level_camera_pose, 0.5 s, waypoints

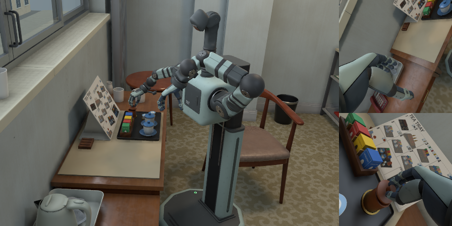R -204 955 2158, -22 97 -13, -84 -26 -47, 10, tips 13 27 104, 20 50 105, 5 50 105, -9 36 47. L 37 603 1353, 17 98 -6, 92 -18 -35, 70, tips 13 2 105, 17 -81 105, 3 -81 105, -11 -81 102. Base. Camera 1678, 2 42 91, 100 -4 0
R449739789478597487416474453010t500500500i500500500m500500500r500500500 L509651588517598494592482465070t500500500i500500500m500500500r500500500 B500500500

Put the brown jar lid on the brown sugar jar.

R447740791493599491413490452000t500506498i499498500m500496499 L509651588517598494592482465071t500501500
